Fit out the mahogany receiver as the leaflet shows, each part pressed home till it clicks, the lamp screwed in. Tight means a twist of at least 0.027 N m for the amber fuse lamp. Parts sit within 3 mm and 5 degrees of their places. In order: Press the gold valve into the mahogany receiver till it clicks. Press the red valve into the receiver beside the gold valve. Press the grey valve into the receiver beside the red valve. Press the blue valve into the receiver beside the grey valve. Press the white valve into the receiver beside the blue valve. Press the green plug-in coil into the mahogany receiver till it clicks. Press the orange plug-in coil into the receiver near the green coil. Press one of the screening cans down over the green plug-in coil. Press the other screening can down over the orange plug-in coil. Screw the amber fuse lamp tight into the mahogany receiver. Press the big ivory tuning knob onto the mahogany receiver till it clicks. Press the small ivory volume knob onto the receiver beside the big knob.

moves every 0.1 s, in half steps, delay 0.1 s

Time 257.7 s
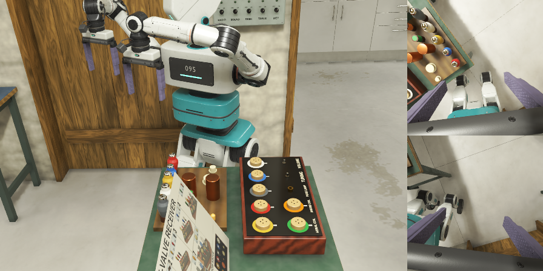C530 R390646650500600500413500549128e394598723 L443648588500600500413500548128e514595570

L505510485500500500460
L513522467500500500460
L523534444500498500460
L528542430500494500460
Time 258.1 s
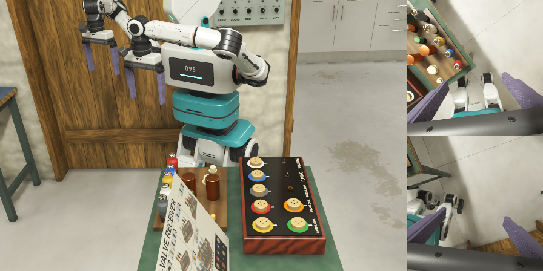C530 R390646650500600500413500549128e394598723 L445652583500600500412500548109e516596568

L530548421500492500460
L532550420500492500460
L532550420500492500500
L532550420500492500500e537526473
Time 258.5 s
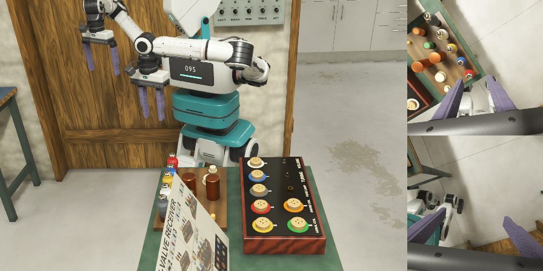C530 R390646650500600500413500549128e394598723 L452662567500600500410500543048e525603559

L530554421499490498500e533526478
L529558424499492498500e529530478
L525568433498492501500
L521578445498492501500
